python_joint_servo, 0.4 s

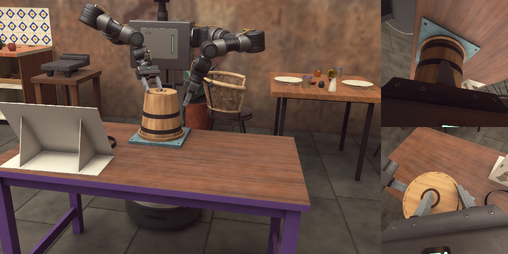R joints 109 4 -113 120 -46 -36 -25, 503 66 995, 54 47 -70, 68 -73 3, 59. L joints 94 49 -102 123 -60 0 84, 454 212 916, 7 -37 -93, 98 20 0, 0. Torso joints 721. Base. Camera 2126 506 1380, -93 -15 -33, -16 99 2
right.servo_j([1.908, 0.074, -1.973, 2.087, -0.809, -0.631, -0.432])
right.gripper.move(0.059)
left.servo_j([1.638, 0.863, -1.774, 2.146, -1.040, -0.003, 1.469])
left.gripper.move(0.000)
torso.move(0.721)
base.move(0.000, 0.000, 0.000)

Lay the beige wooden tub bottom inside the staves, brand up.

right.servo_j([1.906, 0.079, -1.972, 2.090, -0.806, -0.632, -0.432])
right.gripper.move(0.074)
left.servo_j([1.638, 0.862, -1.774, 2.145, -1.041, -0.003, 1.469])
